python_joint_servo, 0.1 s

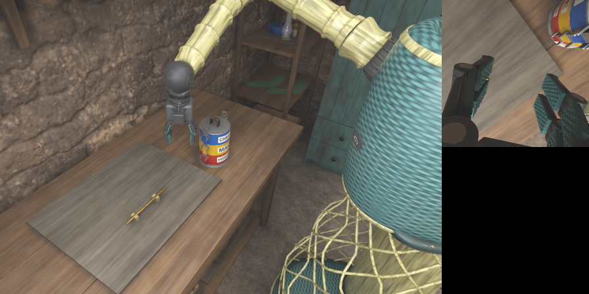R joints 115 38 53 111 99 67 150, 695 -156 209, 3 -6 -100, -100 -9 -2, 65. Torso joints 751. Base. Camera 534 633 824, 2 -77 -63, -100 -6 4
arm.servo_j([2.012, 0.661, 0.924, 1.943, 1.728, 1.166, 2.626])
arm.gripper.move(0.065)
torso.move(0.751)
base.move(0.000, 0.000, 0.000)

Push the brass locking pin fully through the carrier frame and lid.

arm.servo_j([1.960, 0.666, 0.940, 1.921, 1.714, 1.100, 2.756])
torso.move(0.752)
